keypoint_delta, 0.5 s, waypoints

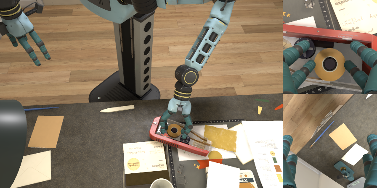R -361 517 559, 0 100 0, 75 0 -66, 112, tips 19 -66 131, 19 66 131, -19 66 131, -19 -66 131. L 125 789 402, -15 80 -58, -97 0 25, 62, tips 18 39 131, 19 -39 131, -19 -32 130, -19 32 130. Camera 829, 0 81 59, 100 0 0

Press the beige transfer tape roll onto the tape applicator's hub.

R500500500500500500500500500 L500500500496499502504499500t501500500i500500500m500493501r500506501
